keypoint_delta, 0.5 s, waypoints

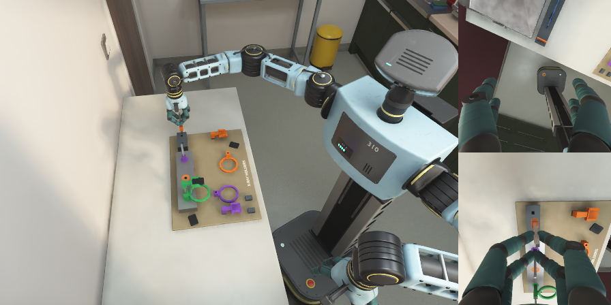R -202 892 880, 0 100 0, 99 0 14, 0, tips 19 -6 130, 19 11 130, -19 4 131, -19 -5 130. L 247 711 171, 0 100 0, -52 0 86, 112, tips 19 66 131, 19 -66 131, -19 -66 131, -19 66 131. Base. Camera 1066, 0 78 62, 100 0 0

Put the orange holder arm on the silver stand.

R547498383506501501497501500t500522487i500466477m500467475r500532476 L500500500500500499500500499 B500500500
